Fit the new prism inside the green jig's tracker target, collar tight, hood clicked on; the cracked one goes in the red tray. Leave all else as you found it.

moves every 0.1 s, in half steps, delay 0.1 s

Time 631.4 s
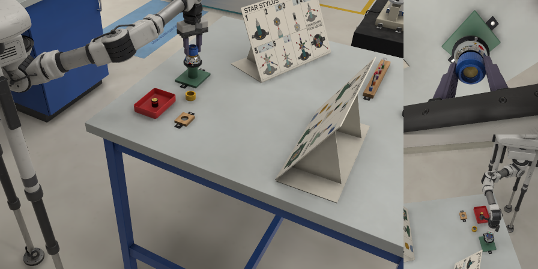C538 R493714653500600499408500460042e436671585

R498498504502610500500
R498498504502602500500
R500498502502562500500
R500498502502522500500
hold
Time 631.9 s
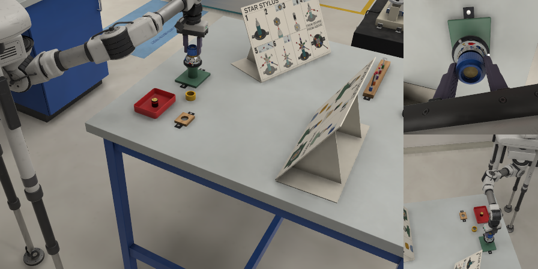C538 R493714653500600500407500536042e435669585

hold
R498498504502498500510
hold
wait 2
R500500500500500500500
hold
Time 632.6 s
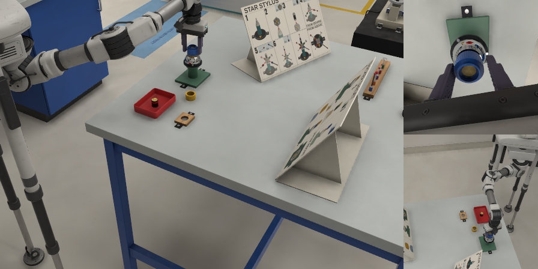C538 R492714654500600500407500536052e435669585

R502500498500490500500
R502500498500450500500
R500500500500410500500
R500500500500392500500
R500500500500388498500
